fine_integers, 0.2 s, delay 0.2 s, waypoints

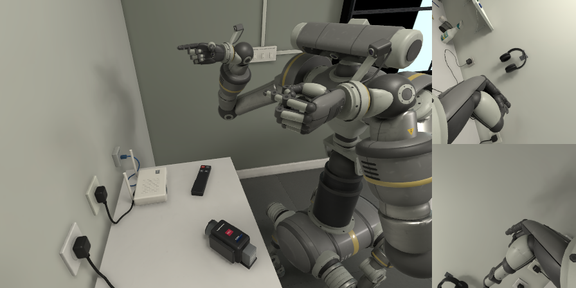R 555 -190 1341, 69 70 17, 71 -70 0, 61, tips 13 -10 103, 13 89 104, 5 37 67, -9 33 61, -18 32 59. L 573 200 1323, 64 -75 15, -76 -61 21, 0, tips 17 -37 68, 14 -41 105, 5 -37 63, -9 -34 56, -19 -33 50. Camera 802 503 1453, -34 -79 -51, -91 42 -4
55540,-19046,134148,-15798,-6563,-18820,6055,1269,-1050,10325,1301,8865,10397,498,3666,6743,-865,3309,6100,-1826,3204,5851,57277,20028,132290,15724,-5260,16544,0,1747,-3692,6773,1436,-4061,10467,536,-3654,6256,-869,-3409,5552,-1879,-3255,5049

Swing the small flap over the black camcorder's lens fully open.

55716,-18678,133379,-15796,-6568,-18824,5516,1271,-556,10423,1293,8375,10492,496,3630,6328,-866,3406,5595,-1808,3227,5060,57300,19874,131654,15728,-5261,16543,0,1794,-3701,6781,1399,-4159,10517,564,-3646,6267,-872,-3409,5542,-1862,-3266,5059
